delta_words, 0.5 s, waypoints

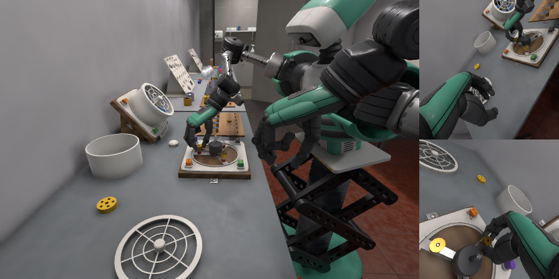R -39 329 639, -5 100 -3, -91 -6 -41, 15, tips 13 32 124, 24 62 125, 5 62 124, -10 43 56, -22 42 50. L 125 188 314, 0 100 1, 87 0 -49, 24, tips 15 -27 124, 24 -67 125, 6 -66 125, -10 -41 66, -21 -39 60. Camera 1237, -1 43 90, 100 1 0

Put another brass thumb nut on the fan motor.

R down 2 tipright 1 open 5t500498500i500503500m500503500r500500500l500500500 L right 0 open 1t500501500m500500500l500500500
